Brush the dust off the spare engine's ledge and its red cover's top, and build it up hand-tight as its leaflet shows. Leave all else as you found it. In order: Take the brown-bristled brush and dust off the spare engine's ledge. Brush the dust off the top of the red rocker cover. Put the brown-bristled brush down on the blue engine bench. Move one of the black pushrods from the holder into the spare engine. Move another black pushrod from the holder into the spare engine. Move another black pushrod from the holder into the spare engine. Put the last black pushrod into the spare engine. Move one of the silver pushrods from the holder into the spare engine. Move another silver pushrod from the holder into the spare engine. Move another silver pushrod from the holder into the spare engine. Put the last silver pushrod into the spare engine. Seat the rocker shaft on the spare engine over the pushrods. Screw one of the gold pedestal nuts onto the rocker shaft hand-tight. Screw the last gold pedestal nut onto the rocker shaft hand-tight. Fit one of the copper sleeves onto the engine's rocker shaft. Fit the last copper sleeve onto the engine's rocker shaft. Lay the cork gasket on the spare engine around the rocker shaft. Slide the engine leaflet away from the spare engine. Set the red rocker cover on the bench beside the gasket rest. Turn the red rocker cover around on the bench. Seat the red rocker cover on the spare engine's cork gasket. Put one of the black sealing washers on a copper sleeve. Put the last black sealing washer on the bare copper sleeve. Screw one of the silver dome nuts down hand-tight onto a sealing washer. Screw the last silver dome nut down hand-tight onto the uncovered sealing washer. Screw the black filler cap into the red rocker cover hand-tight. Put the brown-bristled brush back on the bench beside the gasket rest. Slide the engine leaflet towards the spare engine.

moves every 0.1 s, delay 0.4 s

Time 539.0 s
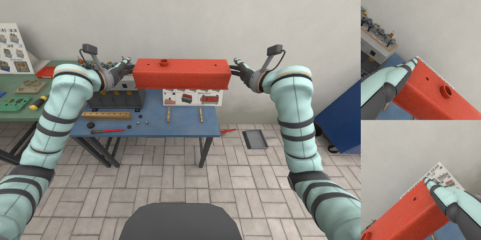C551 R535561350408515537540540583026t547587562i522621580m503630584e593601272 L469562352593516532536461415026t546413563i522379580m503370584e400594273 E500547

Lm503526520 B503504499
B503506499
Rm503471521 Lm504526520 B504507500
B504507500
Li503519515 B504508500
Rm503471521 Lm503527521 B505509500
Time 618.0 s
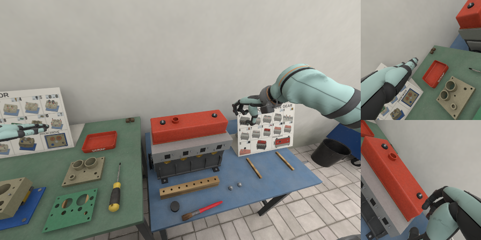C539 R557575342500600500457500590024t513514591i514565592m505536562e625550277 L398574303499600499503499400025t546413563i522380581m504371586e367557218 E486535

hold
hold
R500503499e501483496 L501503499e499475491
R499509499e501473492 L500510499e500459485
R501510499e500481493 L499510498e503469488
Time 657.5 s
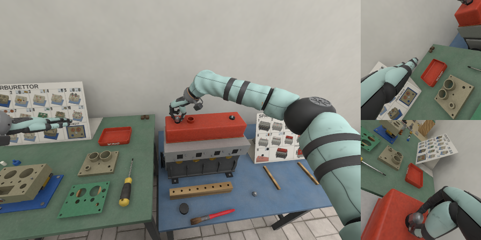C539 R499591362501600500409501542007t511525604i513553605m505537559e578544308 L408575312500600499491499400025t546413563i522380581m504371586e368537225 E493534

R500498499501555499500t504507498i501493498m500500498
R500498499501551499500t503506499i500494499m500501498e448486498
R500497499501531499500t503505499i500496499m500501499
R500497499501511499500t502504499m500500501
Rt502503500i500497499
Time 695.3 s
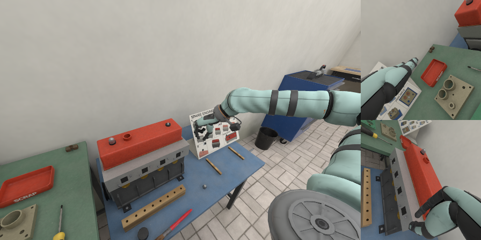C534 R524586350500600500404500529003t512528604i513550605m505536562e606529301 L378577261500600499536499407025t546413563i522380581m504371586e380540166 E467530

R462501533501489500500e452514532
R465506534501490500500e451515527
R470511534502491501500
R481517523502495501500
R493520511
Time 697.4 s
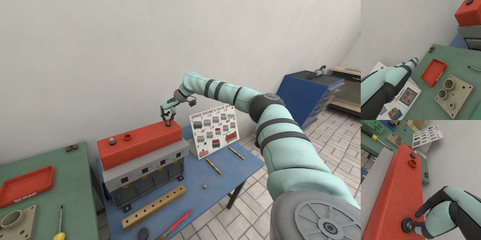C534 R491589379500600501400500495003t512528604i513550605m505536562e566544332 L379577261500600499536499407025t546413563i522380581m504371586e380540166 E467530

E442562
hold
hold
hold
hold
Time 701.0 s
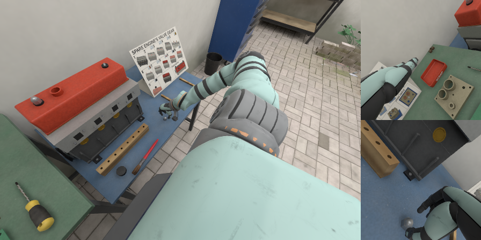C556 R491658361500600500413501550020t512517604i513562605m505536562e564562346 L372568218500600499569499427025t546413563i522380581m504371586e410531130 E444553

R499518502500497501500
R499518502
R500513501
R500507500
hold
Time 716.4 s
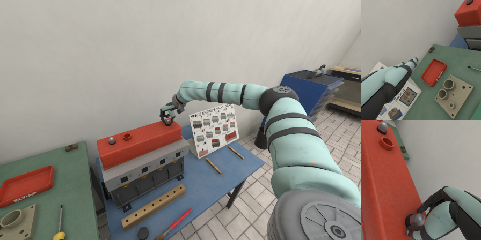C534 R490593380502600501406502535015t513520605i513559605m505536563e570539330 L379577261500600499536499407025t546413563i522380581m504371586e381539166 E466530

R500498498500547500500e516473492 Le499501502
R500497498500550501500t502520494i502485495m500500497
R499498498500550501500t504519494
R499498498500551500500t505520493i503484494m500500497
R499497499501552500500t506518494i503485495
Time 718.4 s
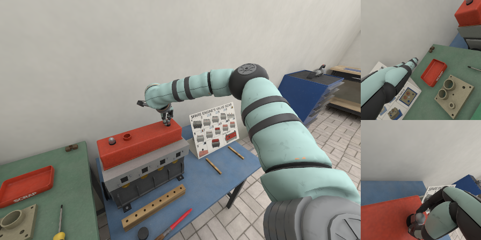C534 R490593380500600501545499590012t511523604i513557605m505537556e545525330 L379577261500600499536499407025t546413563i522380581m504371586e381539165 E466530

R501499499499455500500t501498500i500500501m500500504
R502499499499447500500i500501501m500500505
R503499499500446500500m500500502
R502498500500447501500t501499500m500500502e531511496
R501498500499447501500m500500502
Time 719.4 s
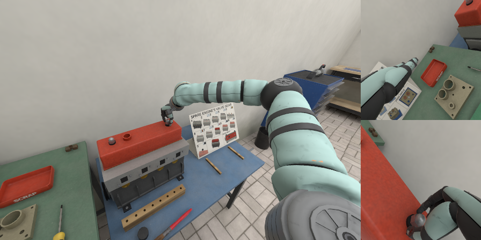C534 R490593380502600500427501568016t512519604i513559605m505536561e569532329 L379577261500600499536499407025t546413563i522380581m504371586e380539166 E466530

R500499498500490502500t500503500i500496499
R501499498500519500500t500510498i501490497m500500498
R501499499500542499500t501517494i502484494m500500497e517479493
R501498498500551500500
R500498498500552501500t503517495i503485495m500500497
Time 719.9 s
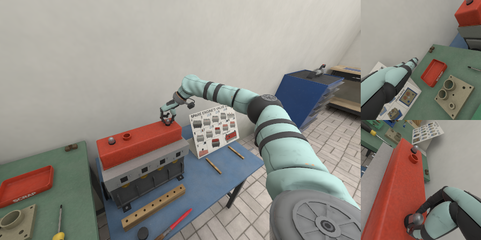C534 R490593380500600501400500496011t513522605i513554605m505536562e565545332 L379577261500600499536499407025t546413563i522380581m504371586e381539165 E466530

R499498498500552501500
R499497498501553501500i503484494m500500497
R499497498501554501500t505514496i501486495
R499498498501555500500t505511497i500488496m500500497e460487505
R499498498501555499500t505509498i500490497
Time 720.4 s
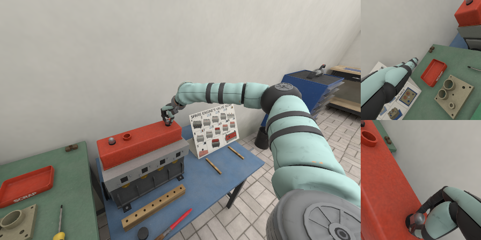C534 R490593380501600499429501570007t511525604i514552605m505536558e570536329 L379577261500600499536499407025t546413563i522380581m504371586e380539165 E466530

R499497498501553499500t504507498i501492497m500500498
R498497498501535499500t503505499i501493498m500501498
R499497499501514499500t503504499i501494498m500501499
R500497499t503504499i501491498
Rt503507498i502489497
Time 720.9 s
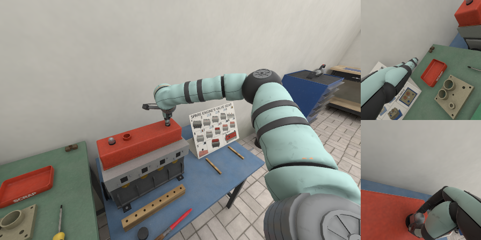C534 R491593380499600499524501597007t512525604i513553605m505536554e555528330 L379577261500600499536499407025t546413563i522380581m504371586e381539165 E466530

Ri501490497
Rt501503499i501496499
Rt500499500i500501500
R500498499t500499500i500502500
Rt500498500i500502500
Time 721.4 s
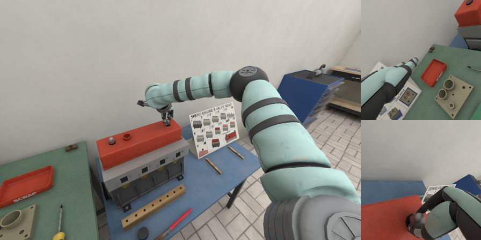C534 R490593380500600500545500590008t513525604i513553605m505537553e546526330 L379577261500600499536499407025t546413563i522380581m504371586e380539165 E466530

Rt500497500i500502500
Rt500497500i500503500
Ri500502500
Rt500498500m500499504
Ri500501500m500500505
R501498499500498500500m500500506
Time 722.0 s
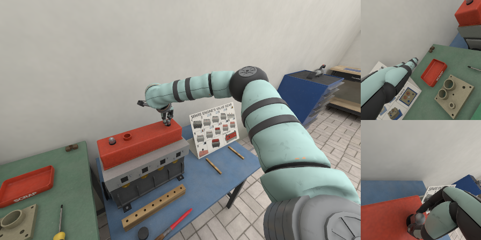C534 R490593380500600500544499590012t512523604i513556605m505537553e546527331 L379577261500600499536499407025t546413563i522380581m504371586e381539166 E466530

R501498499500481500500m500500505
R501499499500460500500m500500504e536506500
R502499499500449500500
R503498499500446501500m500500502
R503499500499445501500
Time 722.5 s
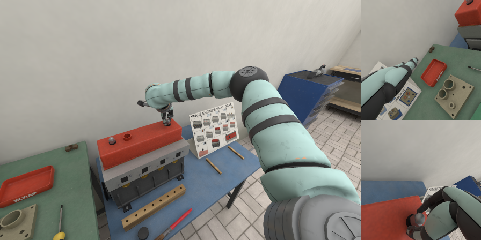C534 R490593380501600500539499592016t512520604i513559605m505537559e547526331 L379577261500600499536499407025t546413563i522380581m504371586e381539165 E466530

R502499500499445500500
R500498500500447501500
R500498501500450501500i500499500
R502498501500450501500t500504500i500495500
R501498500500447501500
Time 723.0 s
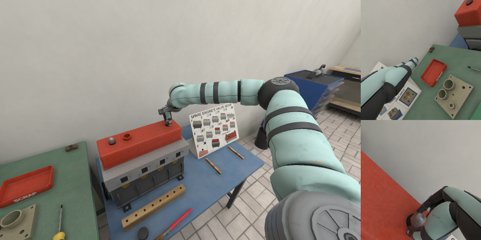C534 R490593380502600499446501584016t512520604i513559605m505536562e567532330 L379577261500600499536499407025t546413563i522380581m504371586e380539166 E466530

R500498499500460502500
R500499498499482502500t500499500
R501499498499510500500t501505499i501494498m500500499
R501498499500537499500t501512497i502488496m500500497
R501498499501550500500t502519494i503482493
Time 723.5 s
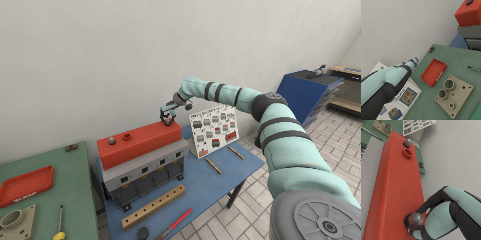C534 R490593381501600501400501503011t512522604i513555605m505536562e567543331 L379577261500600499536499407025t546413563i522380581m504371586e380539165 E466530

R501498498501552501500m500500497
R500498498500551501500t503518494i503482493m500500497
R500497498500551501500
R499497498501552501500m500500497
R499497498502554500500t505517495
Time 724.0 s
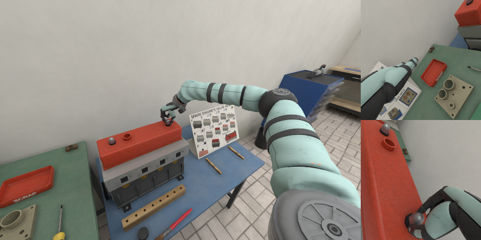C534 R491593381502600500413501549007t512525604i513552605m506537560e571540330 L379577261500600499536499407025t546413563i522380581m504371586e381539165 E466530

R499497498501554500500
R498497498501554500500t506516495m500500498e449488503
R498497499501544499500t503509498i500490497m500500499
R498497499501522499500t500501500i500499500m500500501
R499497499501506499500t500499500i500501500m500500501
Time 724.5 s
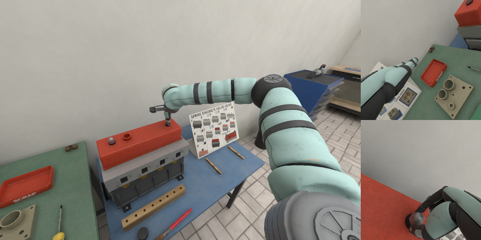C534 R491593380500600500495500600007t510525604i515552605m506537556e562531330 L379577261500600499536499407025t546413563i522380581m504371586e380539165 E466530

Rt501498500i501501500
Rt501498500i501501500
Rt501498500i501502500
R501498499
Rt501498500i500501500m500500501
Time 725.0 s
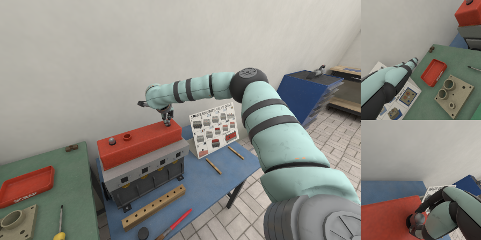C534 R490593381500600501544499590009t509524604i515554605m506537556e547527331 L379577261500600499536499407025t546413563i522380581m504371586e381540166 E466530

Rt501498500i498501500m500500503
Rt502498500i498502500m500500505
R501499499500490500500i498502500m500500505
R501499499499468500500i498502500
R502499499499452500500
R503499499500447501500
R503498500500446501500m500500501
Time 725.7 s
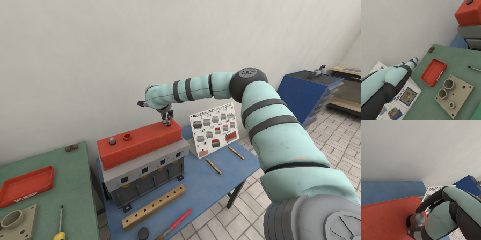C534 R490593381500600501544499590014t511520604i515557605m506536558e547527331 L379577261500600499536499407025t546413563i522380581m504371586e381539166 E466530

R502498500500445500500
R501499500500446500500
R500498501500448501500
R501498501499448501500t500503501i500496500
R501498500499447501500t500504501i500495500
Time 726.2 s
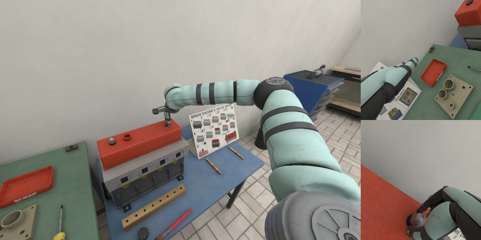C534 R490593380501600500462500593015t512520604i513559605m506536562e566533330 L378577261500600499536499407025t546413563i522380581m504371586e380539166 E466530

R500498499499454502500
R500498498499475502500t500503499
R500498498500502501500t501509497i501491497m500500498e500497500
R500498499500530500500t502515495i503485495m500500497e515482494
R501498498500547500500t502513496i502488496
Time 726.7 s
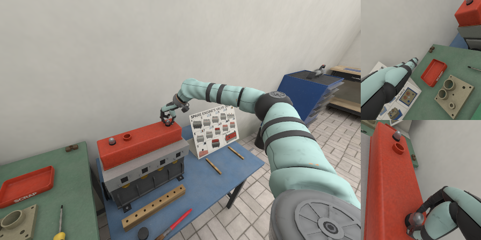C534 R490593381502600501401502517012t512521605i513556605m506536562e568544331 L378577261500600499536499407025t546413563i522380581m504371586e380540166 E466530

R501497497500551500500t503516495i502487495m500500497
R500497497500551501500t504518494i502484494m500500497
R499498497501552501500t505518494i503483493
R498497497501552501500i503482493m500500497
R498497498501553501500
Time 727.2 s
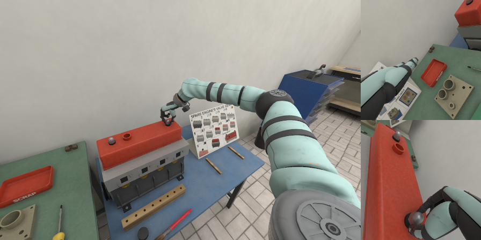C534 R491593381501600500406501535008t511524604i514553605m506536560e570539330 L379577261500600499536499407025t546413563i522380581m504371586e381539165 E466530

R498497498501554500500
R497497498501555499500t507518494i503483494m500500498
R497497498501550499500e450491501
R497496499501529499500t507517495i502484495m500501498
R497496499501509499500
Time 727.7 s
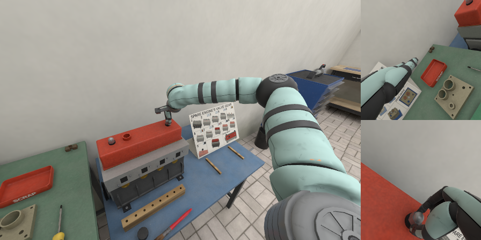C534 R491593380500600499478500598007t510525603i513553604m506537556e563530329 L379577261500600499536499407025t546413563i522380581m504371586e380539165 E466530

R498497499t508515496i502485495
Rt508512497i502488496
Rt505507498i501493498
R499497499t501502499i500498499
R499497499500495501500t499500500i500501500
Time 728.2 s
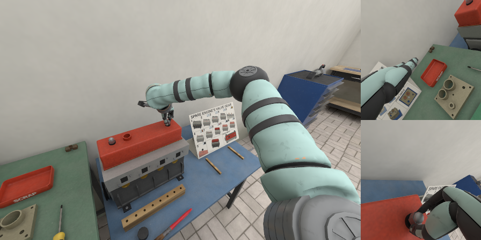C534 R491593380500600500544499590007t510526604i513553605m506537553e546526331 L379577261500600499536499407025t546413563i522380581m504371586e380539166 E466530

R499498499500475500500t499499500i500501500
R500498499500455500500t499498500i500501500
R502498499500448500500t500498500i500501500e545510497
R503498499500446501500t500497500i500503500
R502498499499447501500i500502500m500500501
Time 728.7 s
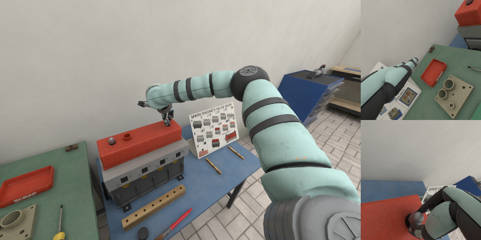C534 R491593380500600500541499591010t510524604i512556605m506538553e547526330 L379577261500600499536499407025t546413563i522380581m504371586e381539166 E466530

R501499500499448500500t501498500m500499502
R500499501500448500500
R501498501500449501500t503502501i500497500m499499508e504528504 Le499502502
R501498500499448501500t503502500
R501498500499449501500t502509499i501491498m500500505
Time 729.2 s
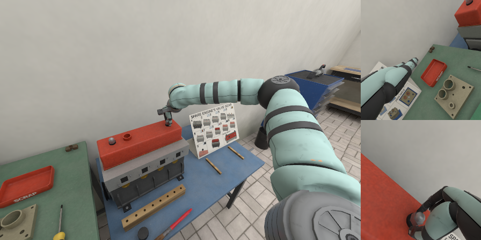C534 R490593380501600500450501587015t509521604i512559606m506538553e568532329 L379577261500600499536499407025t546413563i522380581m504371586e380539166 E466530

R500498499499466502500t501503500i500496500m500501503
R500499498499490502500t501506498i501493498m500501500
R500499498500519500500t501513496i502486496m500500498
R501499498500542499500t502519493i504481493
R501498498500551500500i503483494m500500497e514472492 Le499502501
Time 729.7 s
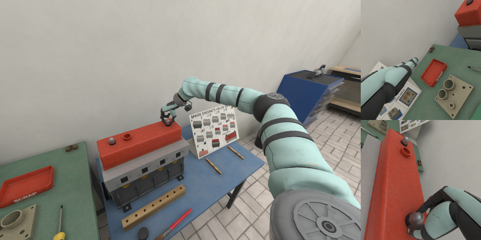C534 R491593381502600501400502506010t512523604i513556605m505536561e567545332 L379577261500600499536499407025t546413563i522380581m504371586e380540166 E466530

R501498498501552501500t503518494i502482493m500500497
R500498498501552501500t505517494
R500498498500554501500m500500497
R500498499501555501500t505516495i503484494
R500498499501555500500t505514496i503485495m500500497
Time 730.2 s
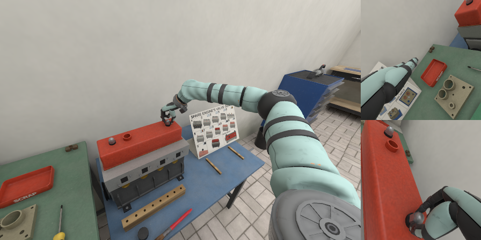C534 R491593380502600500411501546006t511526603i515553605m505536559e571539330 L379577261500600499536499407025t546413563i522380581m504371586e381539165 E466530

R500498499501555500500t504514496e453487504
R500498499501553499500t503511497i502488497
R500497499501535499500t501505499i500495499m500500501
R500497499501514499500t500500499i499500500
Rt500499500i499501500
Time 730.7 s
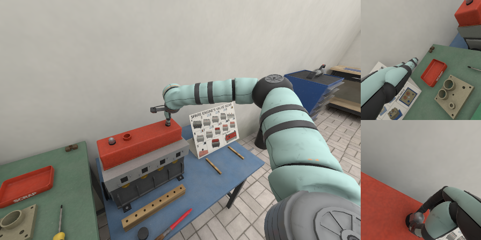C534 R491593380500600499493501600007t512526604i513553605m505537555e561530330 L379577261500600499536499407025t546413563i522380581m504371586e381539165 E466530

Rt501498500i500501500
Rt500498500i500502499
Rt500497500
Rt500498500i500502500
R501499500500498500500t500498500m500500502
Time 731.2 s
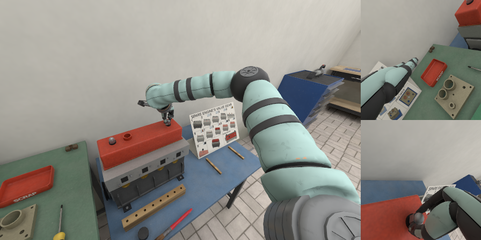C534 R491593380500600500544499590009t511525604i513555605m505537555e547527330 L379577261500600499536499407025t546413563i522380581m504371586e381539165 E466530

R501499500500481500500t501498500m500500504
R501499499500460500500i500501500m500500505
R503499499500449500500t501498501m500500505
R503499499500446501500m500500502
R502499499499445501500m500500502
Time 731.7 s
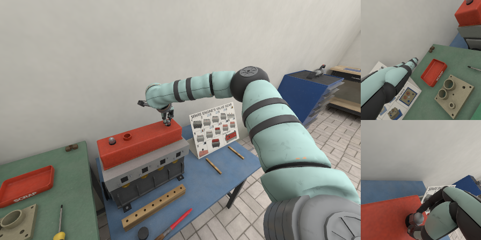C534 R491593380501600501543499590013t512522604i513558605m505537556e547527331 L379577261500600499536499407025t546413563i522380581m504371586e381539165 E466530

R501499500499445500500
R501498501500447500500
R501498501500448501500t500502500
R501498500500447501500t500506500i500496500
R501498500499447502500
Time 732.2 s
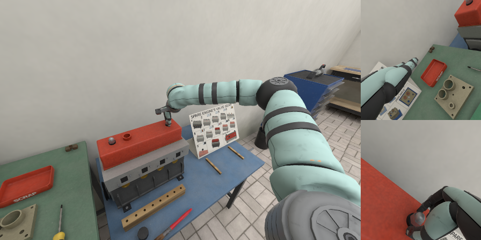C534 R490593380501600500455501589016t513519605i513559605m505536561e567533330 L379577261500600499536499407025t546413563i522380581m504371586e380539166 E466530

R501498499499462502500i500496500e479517508
R500499498t500503499
R500499498500513500500t501510497i501491498m500500499
R501498499500539499500t501517494i502484495m500500497
R501498498500550500500t502518494i502484494
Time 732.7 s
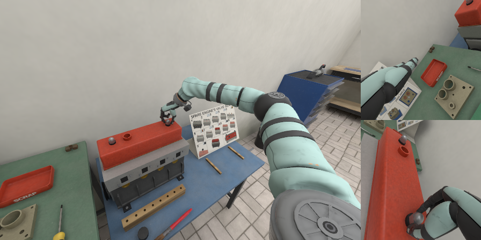C534 R491593380501600501400501508011t513523605i513556605m505536562e567544332 L379577261500600499536499407025t546413563i522380581m504371586e381539166 E466530

R501498498501552501500m500500497
R500498498501552501500t503515495i503485495m500500497e495475496
R500498499501551501500t503513496i503486496
R500497499501552501500t503511497i502488497m500500497
R500497499501554500500e465488505
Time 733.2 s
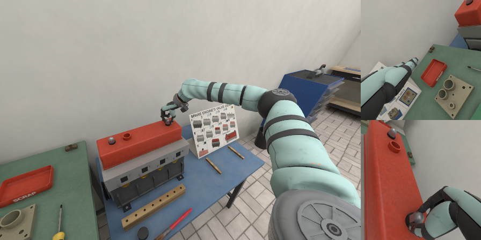C534 R491593380502600500409501542006t512527604i513554605m506536560e571539330 L379577261500600499536499407025t546413563i522380581m504371586e381539165 E466530

R500498499501554500500t503510497i500489496m500500497
R500498499501554499500t502508498i500491497e449488502
R500497499501542499500t502506498i501494498m500501498
R500497499501520499500t501505499i501495499
hold
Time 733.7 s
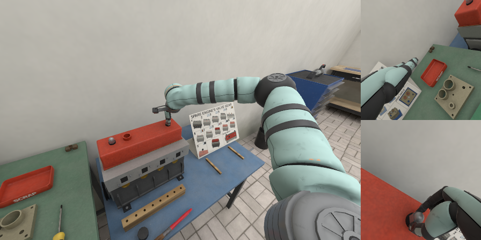C534 R491593380500600500487500599006t512527604i514554605m506536556e562529330 L379577261500600499536499407025t546413563i522380581m504371586e380539165 E466530

Rt502508498i501491497
hold
Ri501491498
Rt502509498
R500497499t502511497i501490497
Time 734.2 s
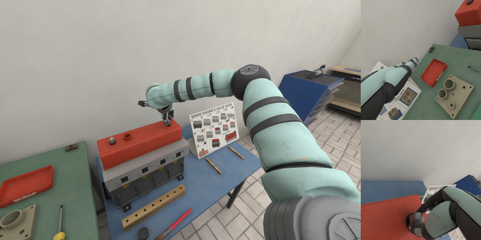C534 R491593380500600501544499590008t512526604i513555605m506537553e547525330 L379577261500600499536499407025t546413563i522380581m504371586e381539165 E466530

Rt502509497i501491497
Rt502506498i501493498
Rt502504499i501495499
R501497499t502505499m500500501
Rt502505499
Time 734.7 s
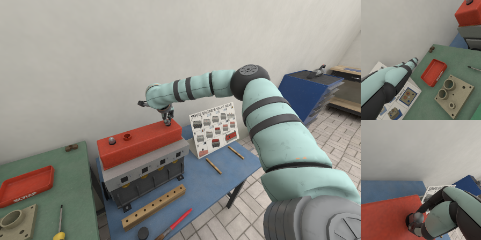C534 R491593380500600501544499590007t512526604i513554605m506537553e546525330 L379577261500600499536499407025t546413563i522380581m504371586e381539165 E466530

Rt500502500i500498500
Rt500499500i500500499m500500499
Rt500499500i500501500m500500499
Rt500498500i500502500
Rt500498500i500502500
Rt500497500i500503500
Rt500497500i500502500m500500503
Rm500500505
Rt501498500
R501499500500497500500m500500505
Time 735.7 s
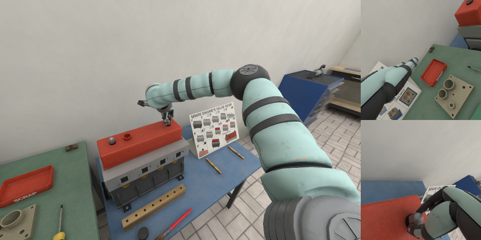C534 R491592380500600501544499590012t512523605i513557605m506537553e546525330 L379577261500600499536499407025t546413563i522380581m504371586e381539165 E466530

R501499500500477500500m500500504
R502499499499456500500m500500502
R503498499500448500500m500500502
R503498500500446501500e540511496
R502498500500446501500
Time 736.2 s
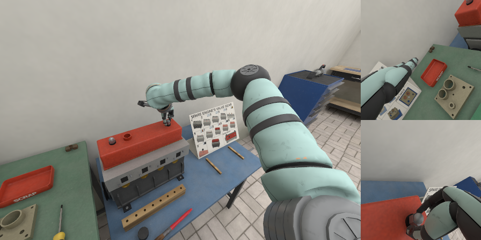C534 R491593380500600501537499593015t513520605i513559605m506537559e547525330 L379577261500600499536499407025t546413563i522380581m504371586e381539165 E466530

R501498499500447500500m500500501
R501499500500449500500e515523501
R501498501500449501500t500502500i500498500
R501498501499447501500
R501498500499448501500t500508498i500493498m500500499
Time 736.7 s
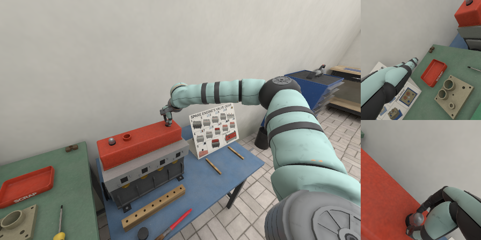C534 R490593380501600500443501582016t513520605i513559605m506537562e567531329 L378577261500600499536499407025t546413563i522380581m504371586e380539166 E466530

R500499498500464502500t500503500i500496500m499500500
R500499498t500505499i500495499
R501498498500516500500t501511497i502489497m500500498
R501498499500541499500t502518493i503482493m500500497
R501498499500551500500t502518494
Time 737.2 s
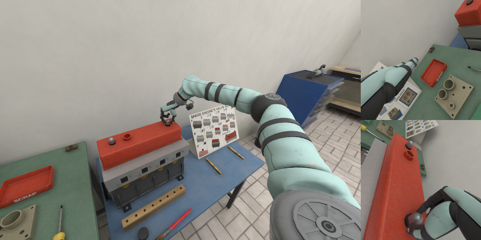C534 R491593380501600501400501501010t513524604i513555605m506537562e567544331 L379577261500600499536499407025t546413563i522380581m504371586e380539165 E466530

R501498498500552502500t502518494i502482493m500500497
R500498498500552501500e493476497
R500498498501553501500t503517494m500500497
R500498499501554501500t503516495i503483494
R500498499501555500500t503514495i503484494m500500498
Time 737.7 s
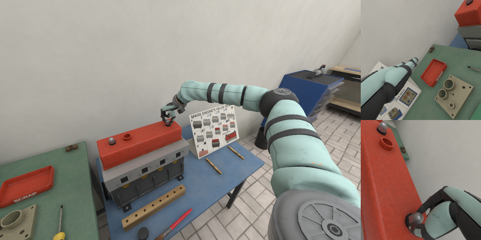C534 R491593380502600500415501553007t512526603i513553605m505537559e571539330 L379577261500600499536499407025t546413563i522380581m504371586e381539165 E466530

R500498499501555499500i503485495m500500498
R500498499501554499500t502513496i502486496m500500498e449489502
R500497499501538499500i502486495m500500498
R500497499501516499500i502485495m500501498
Rt503513496i502486495
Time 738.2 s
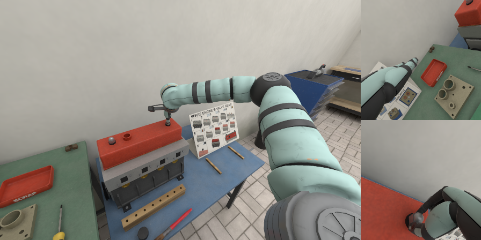C534 R491593380500600499501501600007t513526604i513553605m505537556e561530330 L379577261500600499536499407025t546413563i522380581m504371586e381539165 E466530

Rt503512497i502487496
Rt503510497i502489496
Rt501505499i501495499
Rt499500500i500501500
Rt499499500
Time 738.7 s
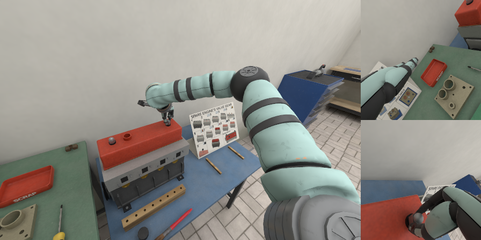C534 R491593380500600500544500590007t512526604i513553605m505538553e547526330 L379577261500600499536499407025t546413563i522380581m504371586e381539165 E466530

Rt499498500i500501500
Rt500498500i500502500
Rt500497500i500502500
hold
Rt501497500m500499504
R501499500i500501500m500498506
